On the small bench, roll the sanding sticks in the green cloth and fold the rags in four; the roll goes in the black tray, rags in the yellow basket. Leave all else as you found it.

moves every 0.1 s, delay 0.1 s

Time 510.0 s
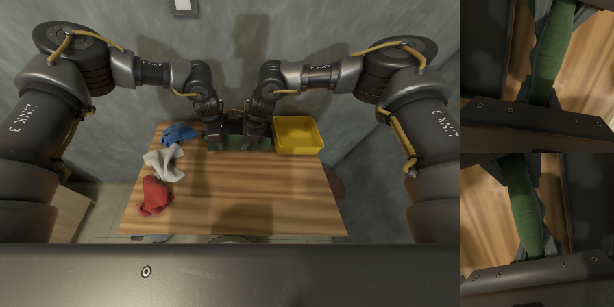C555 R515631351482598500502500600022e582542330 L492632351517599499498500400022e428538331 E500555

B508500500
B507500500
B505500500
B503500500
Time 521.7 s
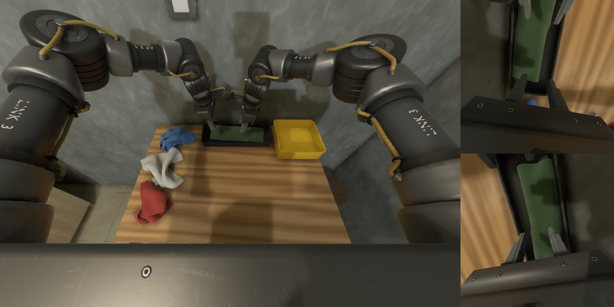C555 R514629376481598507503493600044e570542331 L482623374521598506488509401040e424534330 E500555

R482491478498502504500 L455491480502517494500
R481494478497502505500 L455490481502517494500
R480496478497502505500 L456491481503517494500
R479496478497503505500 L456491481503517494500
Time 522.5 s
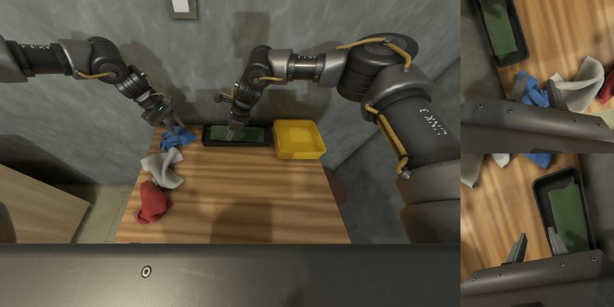C555 R498623359470595502510500600044e573542331 L447616359538592500448522417040e382529313 E500555

R476503483500503506500 L460501488505515493500e468511475
R475505485500503506500 L462506491507514492500
R475506487500503506500 L463509492508514492500
R474508488501503505500 L466511493508514491500
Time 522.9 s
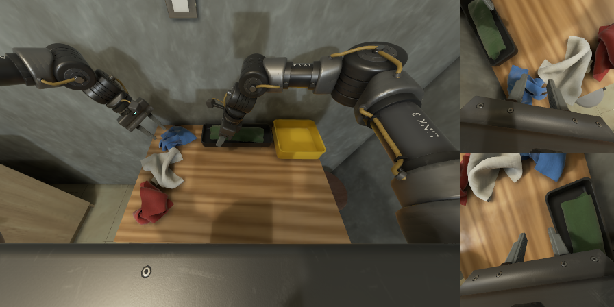C555 R489624352463593504514502599044e571546331 L430616354547588498435533432040e369532302 E500555

R474508489502504506500 L467512494508513491500e480520481
R474510489502504506500 L467513495509513491500
R475509491502504506500 L467513495509512491500
R474510490502503506500 L467512495509513491500e489516488
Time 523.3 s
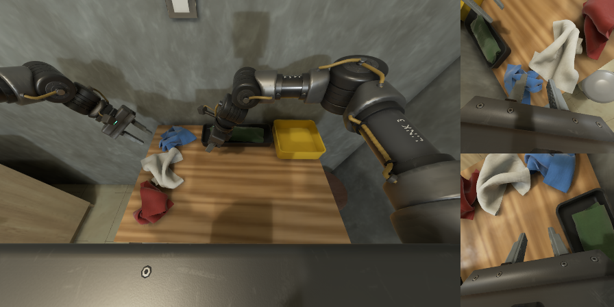C555 R478628348456590507519501598044e568552332 L417621351557582498429548449040e360539295 E500555

R474509491502503506500 L466512494508513491500
R475509491502504505500 L467512494509513491500
R475509491502504506500 L467512494509512491500e498514499
R477509491502503505500 L470511494508511492500e501513503
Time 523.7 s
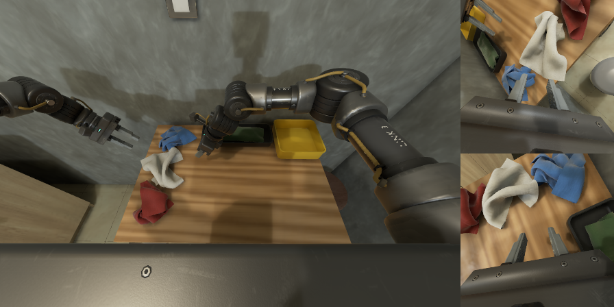C555 R468631344450586512523500597044e563559331 L403625349567574496429563468040e357544291 E500555

R480507492501503505500 L474510495506510493500
R486505494501502503500 L482507497505508495500
R492503497501501502500 L489504498503505497500
L495501498
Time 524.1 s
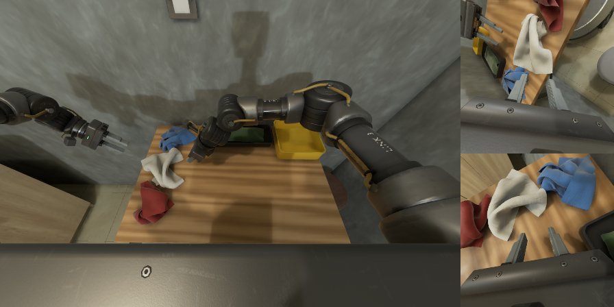C555 R460635341446582516528500596044e558565330 L392630347574567493433573485040e359549293 E500555

R499500499
hold
hold
hold
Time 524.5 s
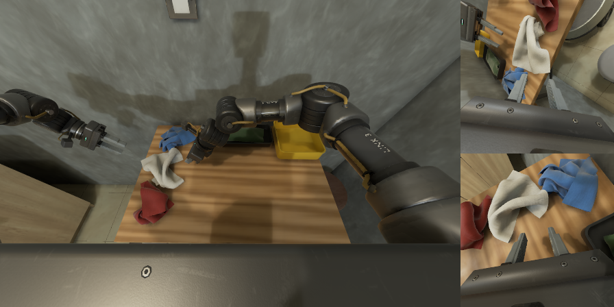C555 R459635341445582516527499596044e558565330 L391630347574567493433573486040e359549294 E500555

R497501501500502500492 L502504500
R493503503499503500500 L504509500
R486507505499506499500 L507517499
R482510508499508498500e471502496 L509524499
R478511508499509497500e465502494 L510528499
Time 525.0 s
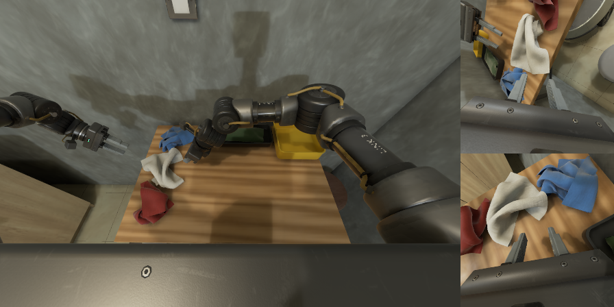C555 R455637342447583518533500594044e551566329 L393635347574567493433573486040e359553295 E500555

R476511509499510497500e463503492 L511530499
R476511509499510497500e463504490 L514528499
R477512509499510497500e465503489 L516526498
R479513509499508498500 L519520498
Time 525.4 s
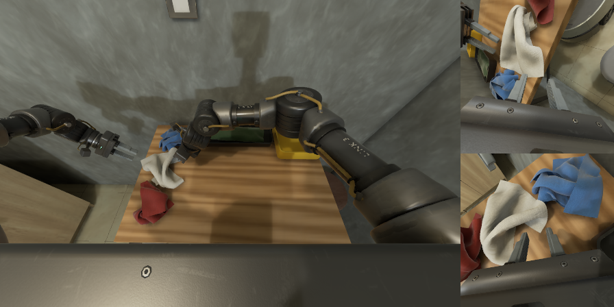C555 R447641345452585523544501590036e541567327 L397645347574567493433573486040e361558296 E500555

R480515508499507498500 L520514498
R486515507 L516508499
R491513504 L510504499
R497509503 L505498499
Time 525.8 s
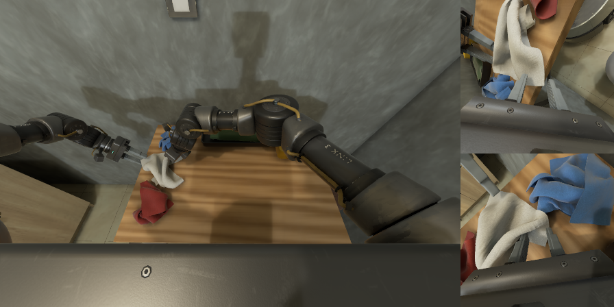C555 R439647349457587525552501586036e527570321 L405651346574567493433573486040e362563296 E500555

R499506501 L503493500
R500504500 L501491500
R500503499 L501491500
L500494500
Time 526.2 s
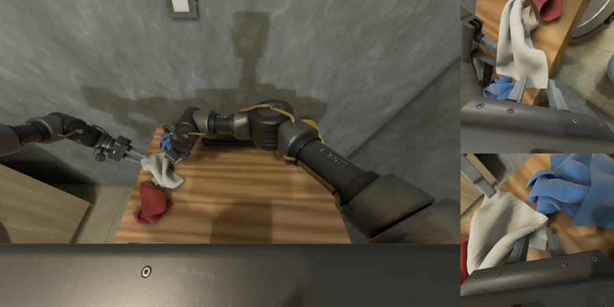C555 R438649350457586526552500586036e527571321 L406649346574567493433573486040e361561295 E500555

hold
hold
hold
R500502500500500500493 L500500500500501500492
hold
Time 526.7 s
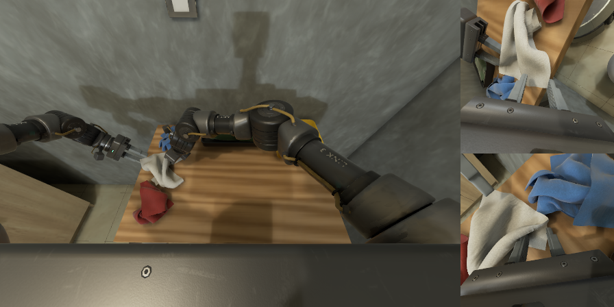C555 R438649350457586526552500585036e527571321 L406647346574567493433573486040e361561295 E500555

hold
L500500500
R501502500500500500492 L500500500500500500492
hold
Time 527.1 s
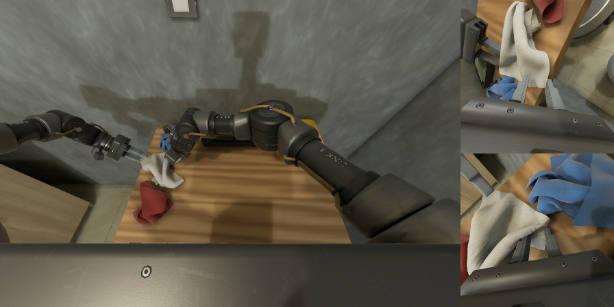C555 R438649350457586526552500585029e527571321 L406647346574567492433573487032e361560295 E500555

hold
hold
R501502500499500499493 L500500500500500500492
hold
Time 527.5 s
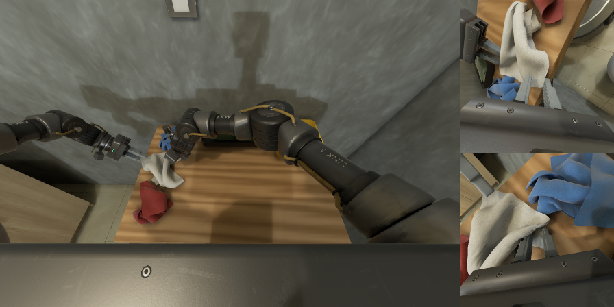C555 R438649350456586526552500585015e527572321 L406647346574567492433573487018e361560295 E500555

hold
hold
R501502500500500500494 L501500500500500500493
hold
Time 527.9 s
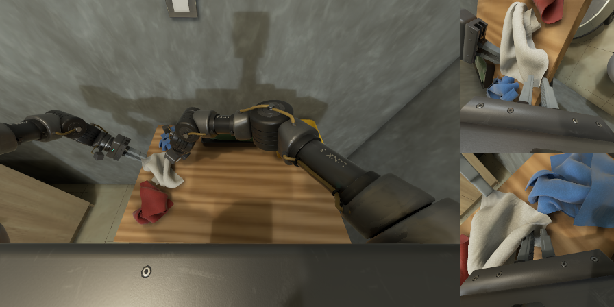C555 R438649350457586526552501585010e527571321 L406647346574567492433573487010e361560295 E500555

hold
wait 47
R500502500500500499495 L500500500500500500495
hold
hold
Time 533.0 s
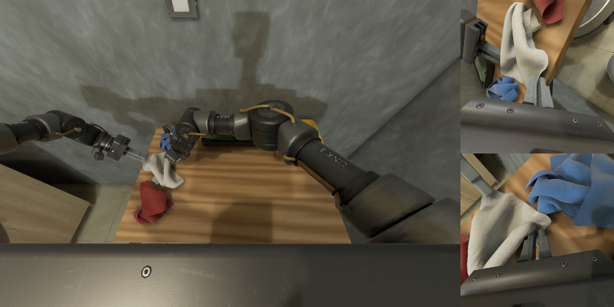C555 R438649350457586526552500585002e526571321 L406647346574567492433573487002e361560295 E500555

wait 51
R503497498499499500500 L501494500500501500500
R506489497499497500500 L502487499500502500500
R512475495498495501500 L504475497500504501500
R516463492497493501500 L505466495500507502500
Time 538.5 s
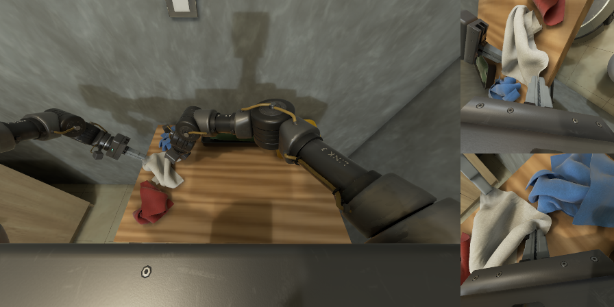C555 R439647349457587525551501586002e528570321 L406645345574567491433573488002e361559295 E500555

R520457490496491500500e526471514 L508459494501508502500
R522455490496490500500e526469513 L511457494501509502500
R524456490496490500500e529468512 L513458493500509502500
R525456490496490500500 L516458493500510502500
